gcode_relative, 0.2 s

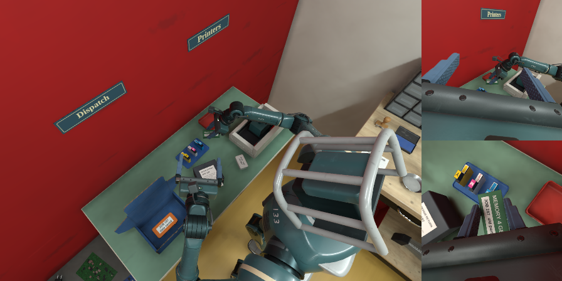R 547 -255 134, 47 34 -81, 59 -81 0, 42. L 400 26 448, 52 -85 -7, -85 -51 -14, 110. Base. Camera 183 303 1141, 28 -44 -85, -84 -54 0

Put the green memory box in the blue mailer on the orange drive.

T1 G91 G1 X0.0 Y0.0 Z0.0 A0.0 B0.0 C0.0 S38.5
M100 (base) -3.4 24.4 -1.0
